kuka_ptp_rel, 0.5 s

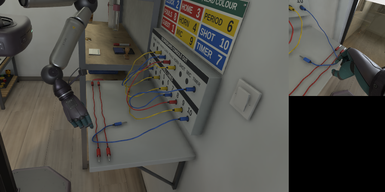R joints -30 95 -28 125 18 -53 103, 368 -130 59, 40 14 -91, 32 -95 0, 13, tips 15 27 124, 15 67 125, 7 43 74, -10 40 66, -22 39 59. Torso joints 941. Base. Camera 350 -807 607, 28 81 -51, 96 -25 13

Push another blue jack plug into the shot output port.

PTP_REL {A1 -0.12, A2 -6.88, A3 -2.93, A4 6.41, A5 -4.65, A6 -0.32, A7 0.39}
GRIP(12.9)
